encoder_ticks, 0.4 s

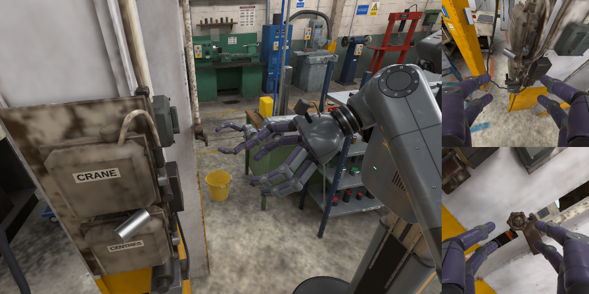R joints -57 47 50 126 -125 2 -140, 583 -466 1336, 100 0 -1, 1 -53 85, 75, tips 22 -47 176, 22 47 176, -22 47 176, -22 -47 176. L joints 74 39 -33 122 -125 101 -40, 590 64 1559, 80 -20 -57, -16 -98 12, 94, tips 22 56 176, 22 -57 176, -22 -56 176, -22 56 176. Torso joints 881. Camera 739 449 1863, -14 -84 -52, -98 19 -4
1402,2581,2611,3480,626,2069,460,75,22,-47,176,22,47,176,-22,47,176,-22,-47,176,2891,2496,1668,3435,620,3202,1593,94,22,56,176,22,-57,176,-22,-56,176,-22,56,176,881

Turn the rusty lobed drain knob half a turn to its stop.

1293,2562,2671,3502,522,2006,663,78,22,-48,176,22,48,176,-22,49,176,-22,-48,176,2892,2496,1669,3435,621,3202,1593,94,22,57,175,22,-56,176,-22,-56,176,-22,56,176,881
